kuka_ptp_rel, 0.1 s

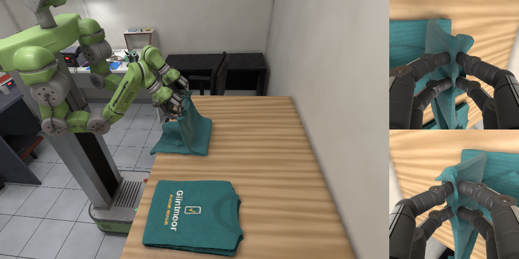R joints -18 -17 83 73 119 134 -37, 555 -95 236, 57 -1 -82, -82 1 -57, 1, tips 18 -6 146, 18 11 147, -18 10 146, -18 -7 146. L joints -18 -13 78 76 119 136 -40, 558 86 234, 57 -1 -82, 82 -2 57, 3, tips 18 8 147, 18 -12 145, -18 -9 146, -18 9 147. Torso joints 704. Base. Camera 755 -883 809, -13 76 -64, 99 11 -7

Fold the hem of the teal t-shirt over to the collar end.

R: PTP_REL {A1 0.32, A2 1.39, A3 -0.69, A4 -0.90, A5 0.52, A6 -0.46, A7 0.15}
R: GRIP(0.0)
L: PTP_REL {A1 0.18, A2 1.38, A3 -0.71, A4 -0.93, A5 0.46, A6 -0.53, A7 0.28}
L: GRIP(0.0)
SET_base({forward -5.3, left -0.4, turn_left 0.02})
